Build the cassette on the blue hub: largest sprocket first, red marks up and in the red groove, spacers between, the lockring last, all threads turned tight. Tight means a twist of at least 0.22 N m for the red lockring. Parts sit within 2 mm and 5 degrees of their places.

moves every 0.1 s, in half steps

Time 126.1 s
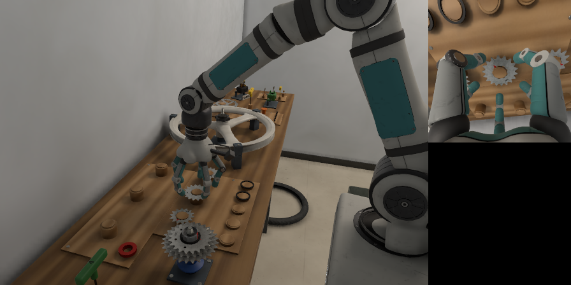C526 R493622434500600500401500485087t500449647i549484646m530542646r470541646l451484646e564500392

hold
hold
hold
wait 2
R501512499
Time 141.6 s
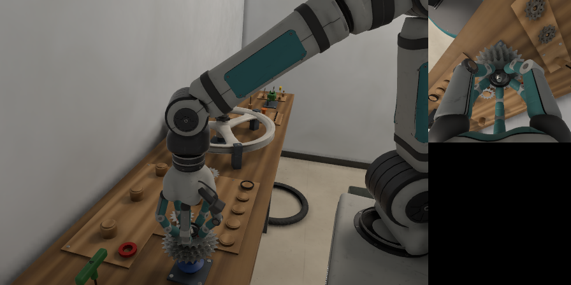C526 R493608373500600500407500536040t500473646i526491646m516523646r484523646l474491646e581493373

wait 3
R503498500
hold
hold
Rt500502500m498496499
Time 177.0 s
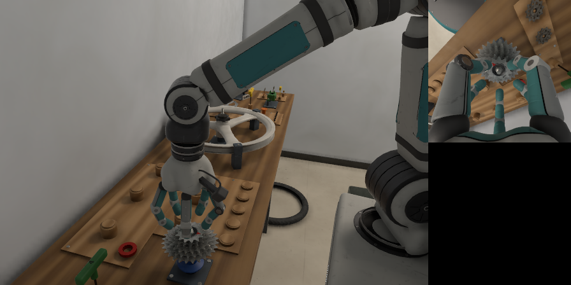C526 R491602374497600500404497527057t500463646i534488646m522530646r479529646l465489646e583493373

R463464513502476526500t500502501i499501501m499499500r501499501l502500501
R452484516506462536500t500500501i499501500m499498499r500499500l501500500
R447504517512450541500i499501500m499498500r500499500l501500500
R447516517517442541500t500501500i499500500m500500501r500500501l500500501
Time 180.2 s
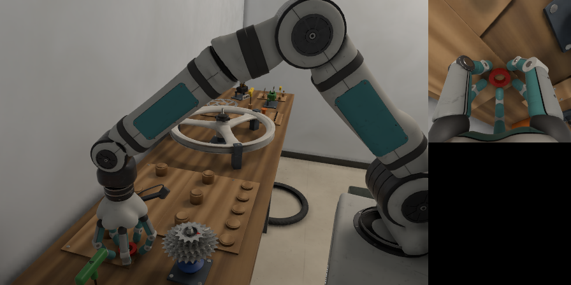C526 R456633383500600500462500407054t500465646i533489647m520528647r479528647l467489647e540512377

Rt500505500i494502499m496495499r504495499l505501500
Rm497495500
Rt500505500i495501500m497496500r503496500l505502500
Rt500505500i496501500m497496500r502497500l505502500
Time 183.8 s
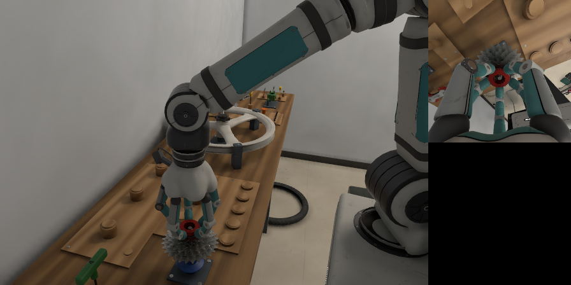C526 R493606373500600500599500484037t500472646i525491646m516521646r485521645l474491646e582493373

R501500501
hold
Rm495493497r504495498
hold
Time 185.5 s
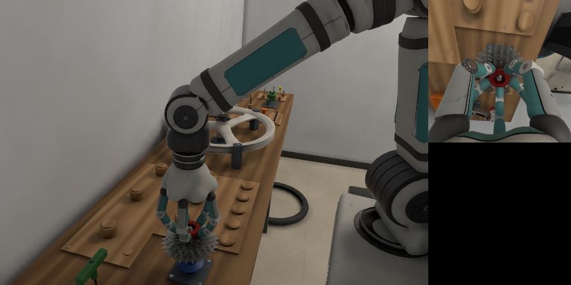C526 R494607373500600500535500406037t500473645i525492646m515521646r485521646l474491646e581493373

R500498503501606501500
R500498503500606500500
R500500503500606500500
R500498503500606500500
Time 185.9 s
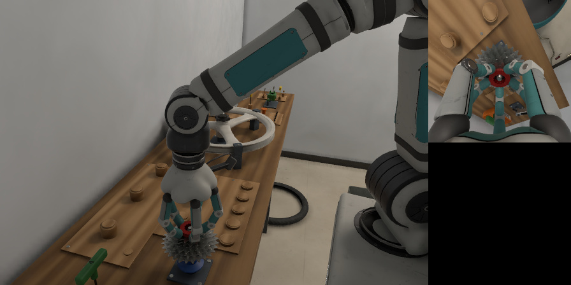C526 R493607373500600500460500408037t500473645i525492646m516521646r485521646l475491646e581493373

R501498501500606500500
R503498503500606500500
R503498503500606500500
R503498503500606500500
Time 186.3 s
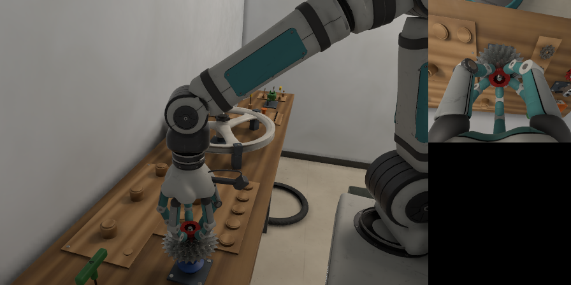C526 R493607373500600500407500463037t500473645i525491646m516521646r485521646l475491646e581493373

R503498503500606500500
R503498503500606500500
R503498503500606500500
R503498503500606500500
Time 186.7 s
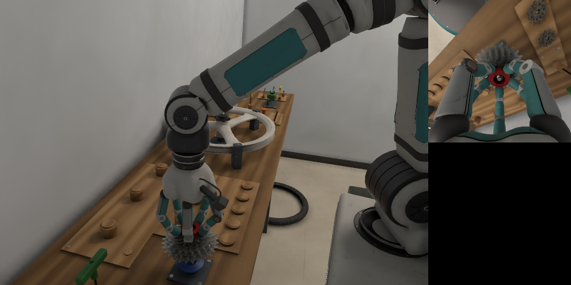C526 R493607373500600500408500539037t500473645i525491646m516521646r485521646l475491646e581493373

R501498501500606500500t500504499i493503497r504494497l507502498
R501498501500606500500
R503498500500606500500
R503498500500604500500
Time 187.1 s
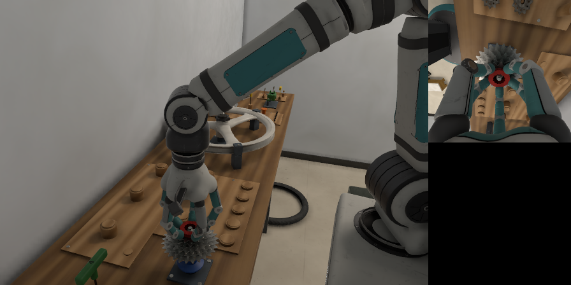C526 R493607373500600500461500592037t500472646i525491646m515521646r485521646l474491646e581493373

R503498500500604500500
R501498501500606503500
R501498501500606503500
R503498500500606500500
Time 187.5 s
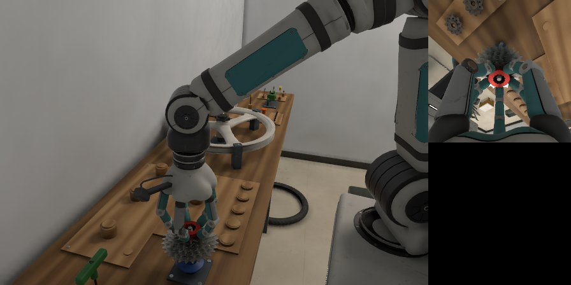C526 R493607373500600500536500593037t500473646i525491646m515521646r485521646l474491646e582493373

R501498501500606500500
R501498501500606500500
R501498501500606500500
R500498500500596500500
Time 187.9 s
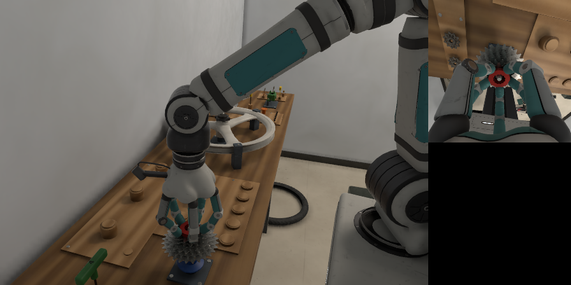C526 R494607373500600500591500541037t500473646i525491646m515521646r485521646l474492646e581493373

R500498500501558501500
R501498501501522501500
hold
Ri494503498m495492496l508500497
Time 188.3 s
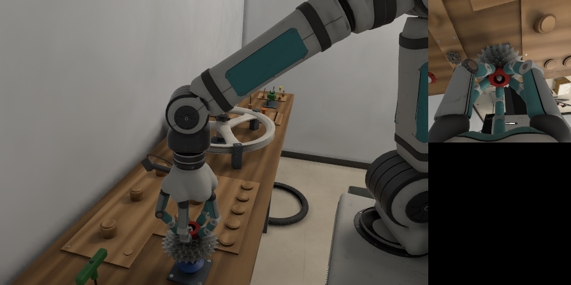C526 R494607373500600500599500516037t500473646i525492646m516521646r485521646l474492646e582493373

Rr503494497
Rt500502500i497502499m498497499r502497499l504500499
R500498500500498500500t500499500i500500499m499500500r500501500l500501500
Rm500501500l499500500
R501498501500498500500i501499500r499500500l499500500
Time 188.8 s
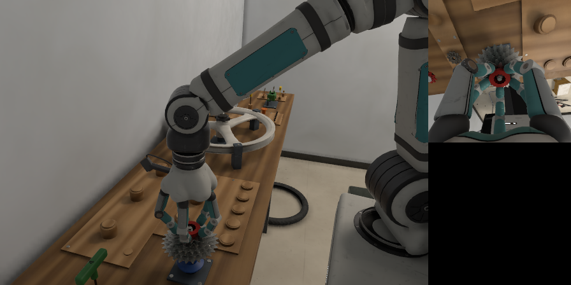C526 R493607373500600500599500517040t500472646i526491646m516523647r484523646l473492647e581493373

Rt500499500m500500499r499500500l499499500
R501498501500498500500
R501498501500488500500l499500500
R501500501500472500500
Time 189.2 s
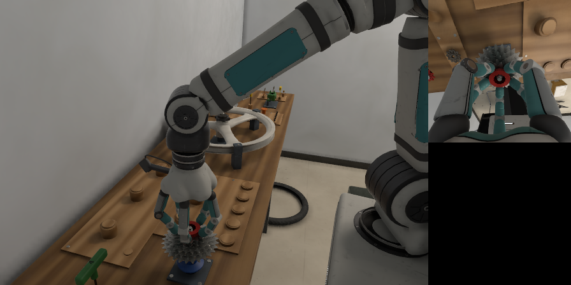C526 R493607373500600500597500523041t500471646i526491646m517523646r483523646l472491647e581493373

R501500501500446500500
R501498501500416500500
R501498501500400500500r501500499
R501498501499396501500
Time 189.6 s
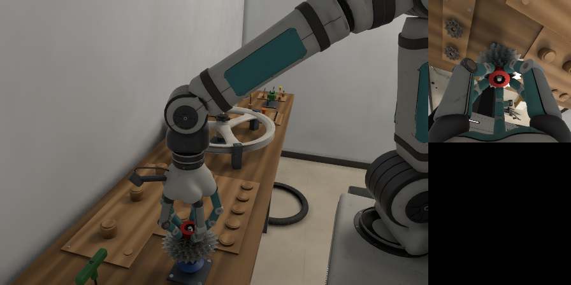C526 R493607373500600500566500575041t500471646i526491646m516523646r483523646l472491647e581493373

R501498501499394501500
R503498503500394500500
R504500502500394500500
R503500500500394500500
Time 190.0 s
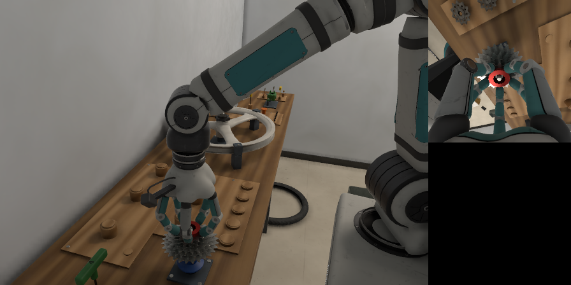C526 R493607373500600500495500600041t500471646i527491646m516523646r483523646l472491647e582493373

R501498501500394500500
R501498501500394500500
R501498501500396500500
R503498500500396500500
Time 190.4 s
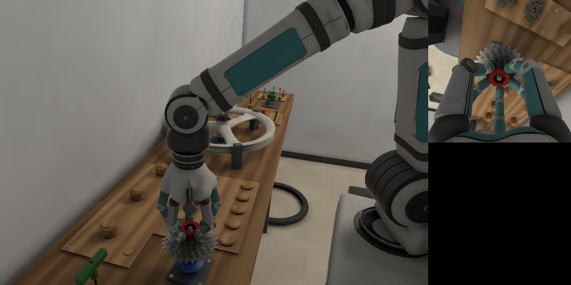C526 R493607373500600500427500568041t500471646i527491646m516523646r484523646l472491647e581493373

R503498500500394500500
R501500501500394500500
R501500501500394500500
R501498501500394500500
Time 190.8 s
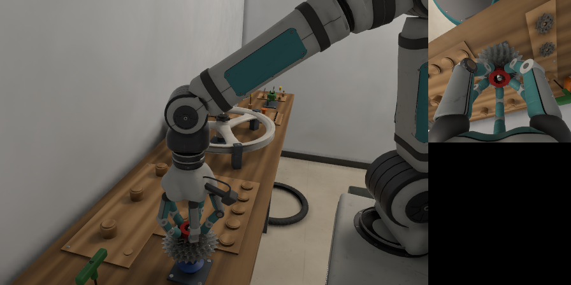C526 R493607373500600500400500497041t500471646i527491646m516523646r484523646l472491646e581493373

R501498501500394500500
R501498501500394500500
R503498503500394500500
R501498501500394500500i499500499
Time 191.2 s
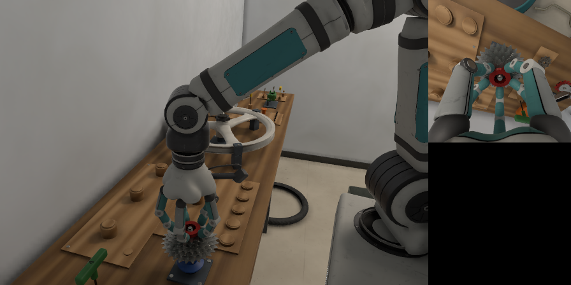C526 R493607373500600500431500428042t500471646i527491646m517523646r484523646l472491647e581493373

R503498500500396500500
R503498500500396500500
R501498501499394501500
R501500501499394501500
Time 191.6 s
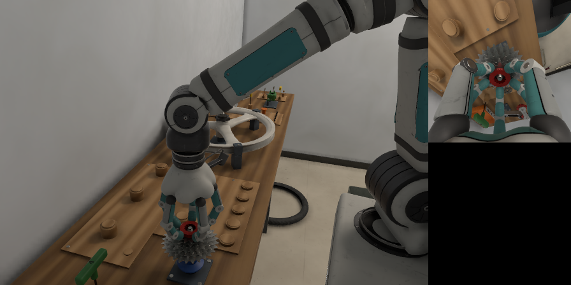C526 R493607373500600500501500400041t500471646i527491646m517523646r484523646l472491647e581493373

R501500501500394500500
R501498501501394501500
R501498501500394500500
R504498502500394500500
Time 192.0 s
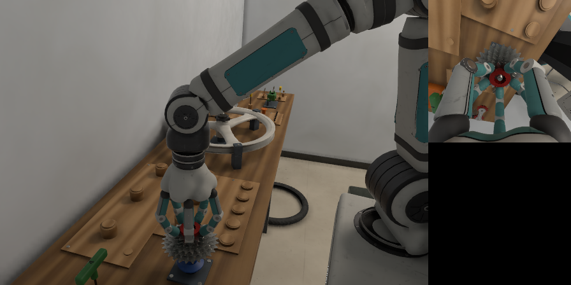C526 R493607373500600500571500429042t500471646i527491645m517523646r483523646l472491647e581493373

R501500501500394500500m500499500
R501498501500396500500
R501498501500426500500
R501498501499466501500
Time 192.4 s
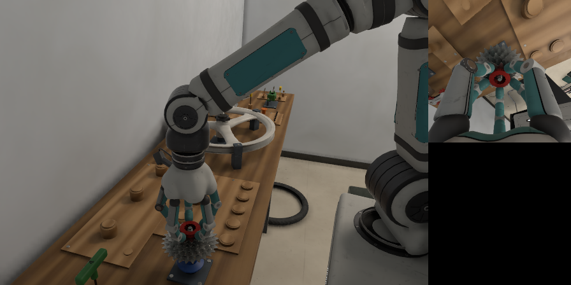C526 R493607373500600500599500483042t500471646i527491645m517523646r483523646l472491646e581493373

hold
hold
R501500501500502500500i502500501m500501500r499501501l501500500
R501500501500504500500t500503500i499501501m498498501r499502501l504501500
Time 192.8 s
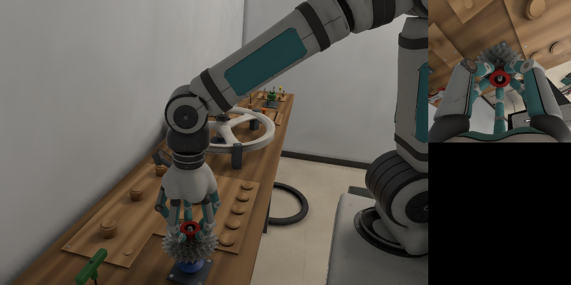C526 R493607373500600500599500484042t500471646i527491646m517523646r483524646l472491646e581493373

R503498500500504500500i498501501
R504498502500508500500t500502499i498501499m498497499r502497499l503501499
R501500501500520500500t500504498i494502497m496494496r505493497l507502496
R501500501500536500500i494502497m495494496r505492497l508502496
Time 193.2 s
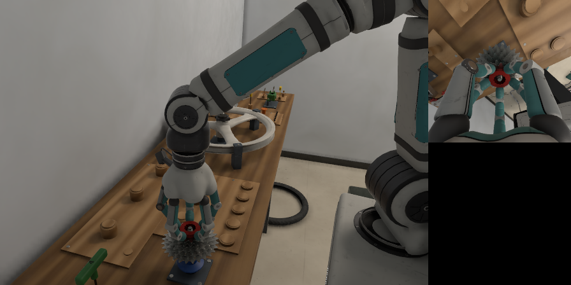C526 R493607373500600500596500473038t500473646i525492645m516521646r484523646l475492646e581493373

R501498501500564500500t500504498r504494497
R501498501501590501500m495496497l507501497
R501498501500602500500
R501498501500606500500
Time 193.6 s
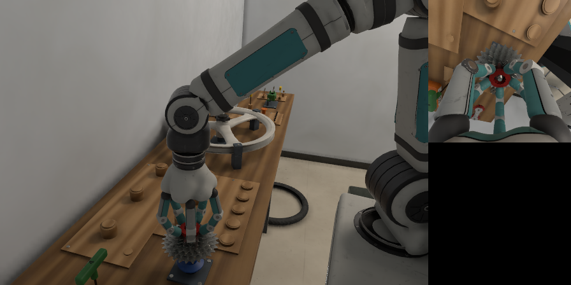C526 R493607373500600500561500421038t500473645i525492645m517521646r484522645l475492646e581493373

R501498501500606500500
R501498501500606500500
R501498501500606500500
R501498501500606500500
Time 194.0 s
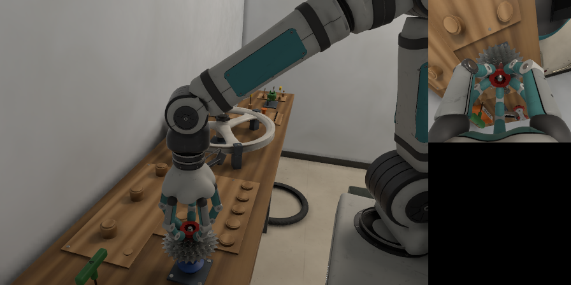C526 R493607373500600500488500401038t500473645i525492645m517521646r484522645l475492646e581493373

R501498501500606500500
R501498501500606500500
R501498501500606500500
R501498501499606501500
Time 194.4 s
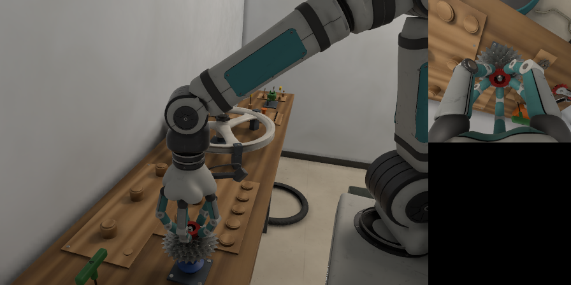C526 R493607373500600500422500438038t500473645i525491645m517521645r484522645l475492646e581493373

R501498501499606501500m494497498l506500498
R501498501500606500500
R501498501500606500500
R501498501500606500500
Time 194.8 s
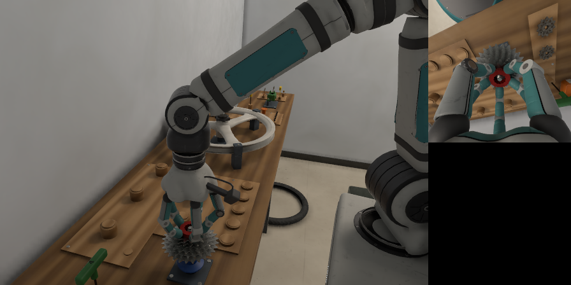C526 R493607373500600500401500510038t500473645i525491645m516521646r484522645l475492646e581493373

R501498501500606500500
R501498501500606500500
R501498501500606500500
R501498501499606501500
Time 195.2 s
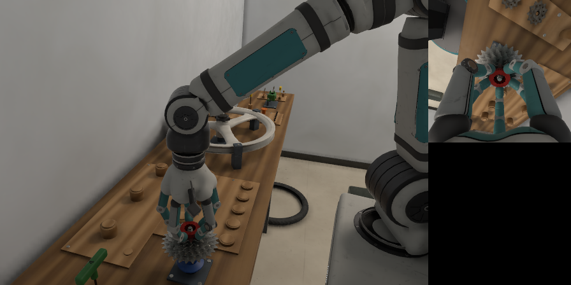C526 R493607373500600500436500577038t500473645i525491645m516521646r484522645l475492646e581493373

R501498501499606501500
R501498501500606500500
R501498501500606500500
R501498501500606500500
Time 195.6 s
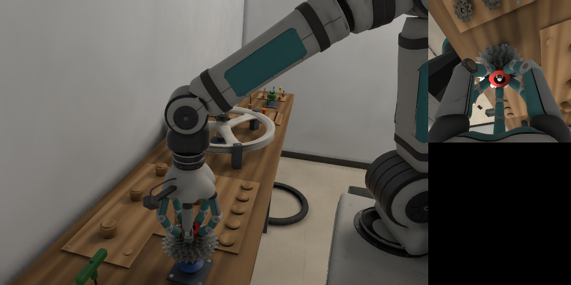C526 R493607373500600500508500600038t500473646i525491645m516521646r484522645l475492646e581493373

R501498501500606500500
R501498501500606500500
R501498501501606501500
R501498501501606501500
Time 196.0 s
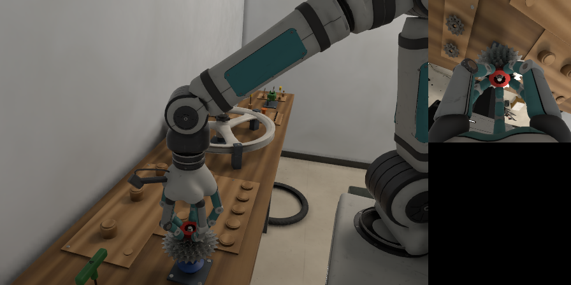C526 R493607373500600500576500565038t500473646i525491645m516521646r484522645l475492646e581493373

R501498501500606500500i495501498l507499497
R501498501499596501500
R501498501500558500500
R501498501500522500500
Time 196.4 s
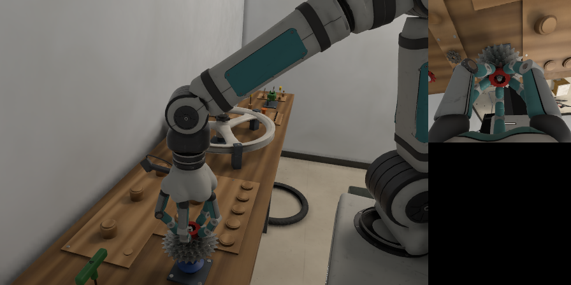C526 R493607373500600500599500517038t500473645i525491645m516521646r484522645l475491646e581493373

hold
hold
R501498501500498500500t500503499i496501499m497498499r502497499l505500499
Rt500501500i499500500m499499500r501499500l501500500
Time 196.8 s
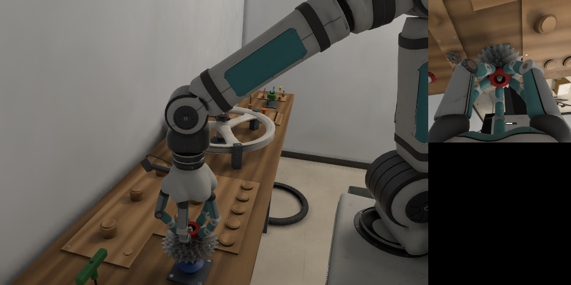C526 R493607373500600500599500517038t500473646i525491646m516522646r484522646l475491646e581493373

R501498501500498500500t500499500i501500500m501500500r500501500l499500500
R501498501m501500500
R501498501500498500500
R501498501500496500500
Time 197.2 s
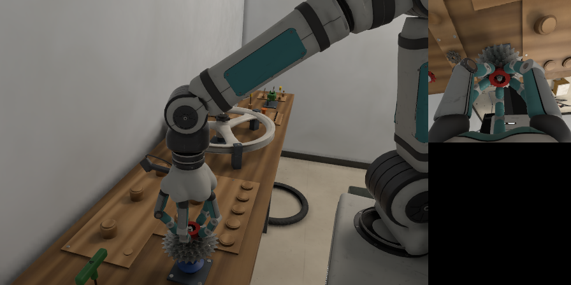C526 R493607373500600500598500518041t500472646i526491646m517522646r483523646l474491646e581493373

R501498501500482500500
R501498501500462500500
R501498501499434501500m499500499r501499499
R501498501499410501500
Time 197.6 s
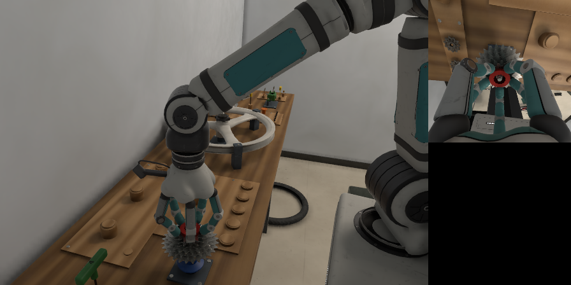C526 R493607373500600500586500551041t500472646i526491646m517523646r483523645l473490646e581493373

R503498503501398501500l501500499
R501498501501394501500
R503498500500394500500l502501499
R503500500500394500500
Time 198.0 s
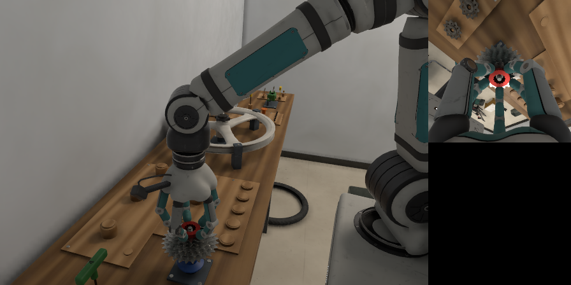C526 R493607373500600500526500597040t500472646i526491646m516523645r483523645l474490645e582493373

R501500501500394500500
R501498501500394500500
R503498503500394500500
R503498503500394500500
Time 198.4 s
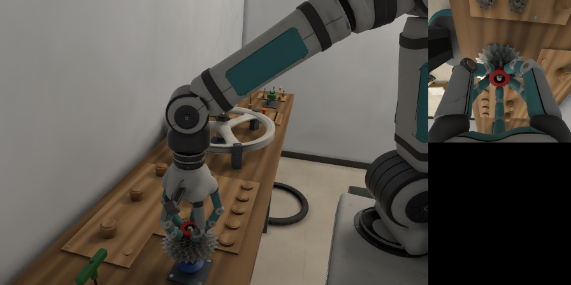C526 R493607373500600500450500587040t500472646i526491646m516523645r484523645l474490645e582493373

R501500501500394500500l502502500
R501500501500396500500t500501500
R501498501500396500500
R501498501500394500500
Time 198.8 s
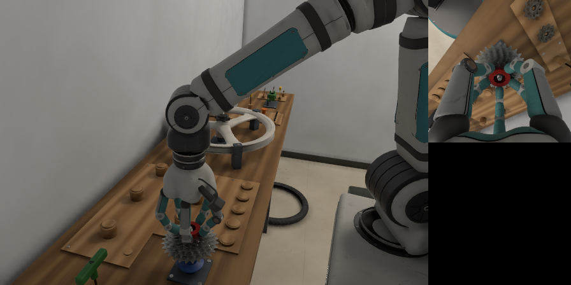C526 R493607373500600500404500528040t500472646i527491646m516523645r484522645l474491646e582493373

R501498501500394500500m500499500
R501498501500394500500i498499499
R501498501500394500500
R501500501500394500500t500501499m500499500
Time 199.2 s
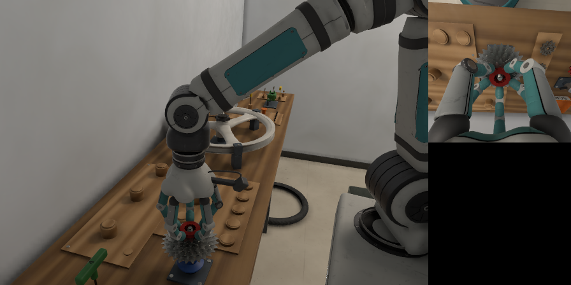C526 R493607373500600500412500453040t500472646i526490645m516523645r484522645l474491646e582493373

R501500501501394501500l501500499
R503498500501394501500i498500500
R503498500500394500500
R501498501500394500500
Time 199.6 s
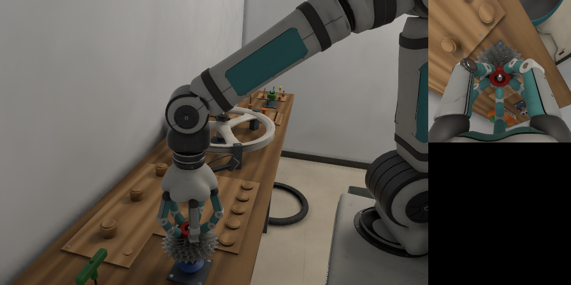C526 R493607373500600500470500404040t500472645i526490646m517523646r483522645l475491645e582493373

R501500501500394500500
R501498501500394500500i498501499
R501498501500394500500
R501498501500396500500
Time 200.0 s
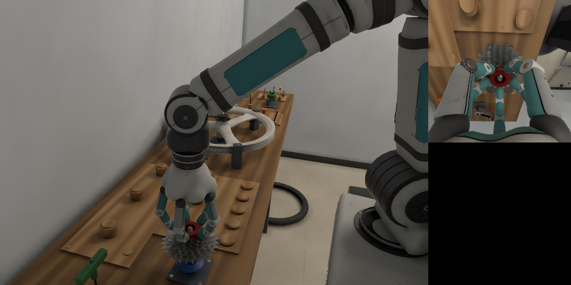C526 R493607373500600500546500411040t500472645i526490646m517523646r483523645l475491645e581493373

R503498500500396500500r500499500
R503498500500394500500m499498499
R501498501501394501500t500500501m499498500
R501500501499404501500m500499500
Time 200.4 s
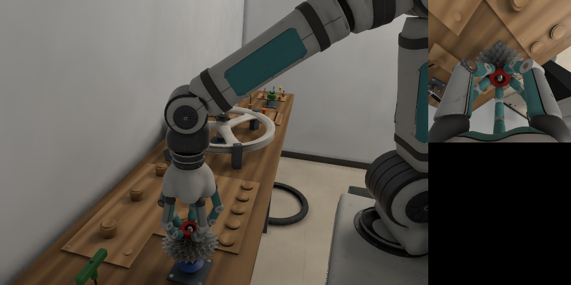C526 R493607373500600500595500467040t500472646i526491645m517523646r483522645l474491645e581493373

R501500501499442501500r501500500
R503498503500478500500l500501500
hold
Rr502499500
Rt500501501i502500501m499500501r499502501l498501501
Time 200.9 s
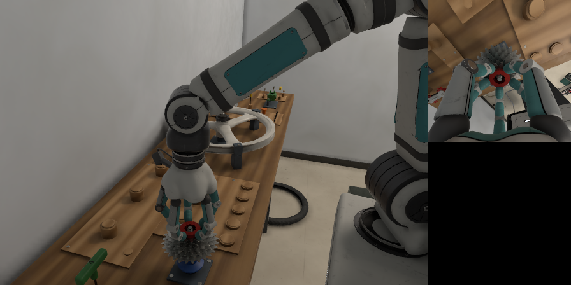C526 R493607373500600500599500485040t500472646i525490645m517522646r483523646l474491646e582493373

R501500501500502500500t500500501i501501500m499500500r500501500l500501500
R501500501500504500500t500503499i496502499m497496498r503496498l505502498
R503500500500504500500t500505497i493503497m495493496r505493497l508503497
R503500500500508500500
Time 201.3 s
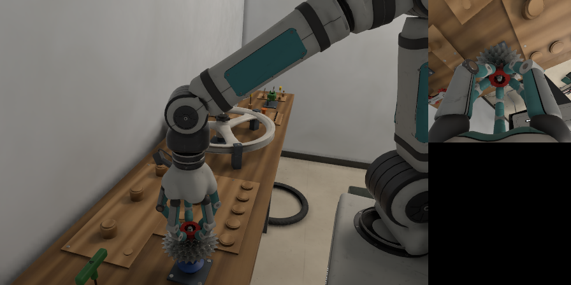C526 R493607373500600500598500482037t500474646i525491645m516521645r484522645l474492646e581493373

R501498501500520500500
R501498501500538500500r503495498
R501498501499568501500
R501498501499592501500
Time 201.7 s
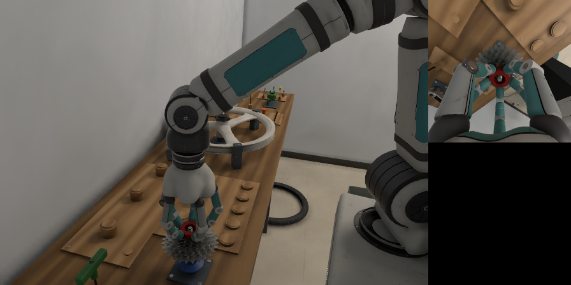C526 R493607373500600500585500447037t500474645i525491645m516521645r484523645l475492646e581493373

R501498501500604500500
R501498501500606500500
R501498501500606500500
R501498501500606500500
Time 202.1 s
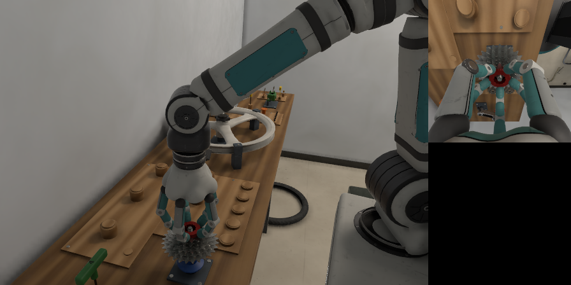C526 R493607373500600500524500403037t500474645i525491645m516521645r485523645l475492646e582493373

R500498500500606500500t500503499i494503498r502494498
R500498500500606500500l507501498
R501498501500606500500m495495498
R501498501500606500500l506502497
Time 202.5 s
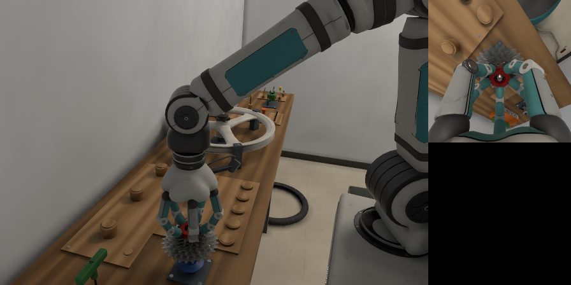C526 R493607373500600500449500414037t500474646i525491646m516521646r484522645l475491646e582493373

R501498501500606500500i493504497
R501498501500606500500
R501498501500606500500
R500498503500604500500
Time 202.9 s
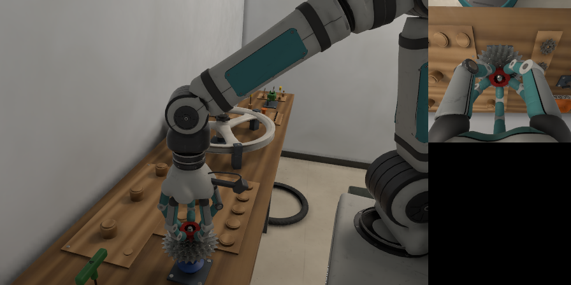C526 R494607373500600500403500474037t500474646i525491646m516521646r484522645l475491645e582493373

R500498503500604500500
R500498503500606500500i493503497m495496497
R501498501500606500500
R501498501501606501500
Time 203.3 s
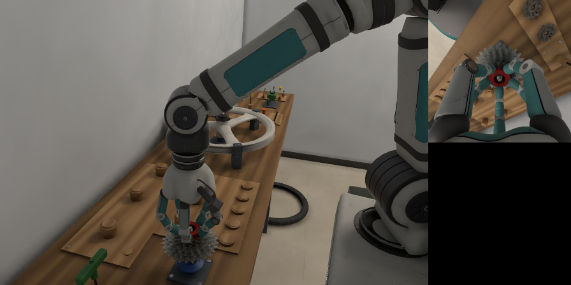C526 R493607372501600500413500548037t500474646i525491645m516521646r484522645l475491645e581493373

R501498501501606501500
R503498503499606501500
R503498503499606501500
R503498503500606500500
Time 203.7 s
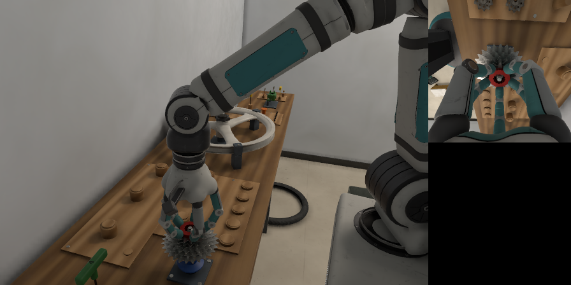C526 R493607373500600500472500596037t500473646i525491645m515521645r484522645l475491646e582493373

R501498501500606500500
R501498501500606500500
R503498503500606500500
R503498503500606500500
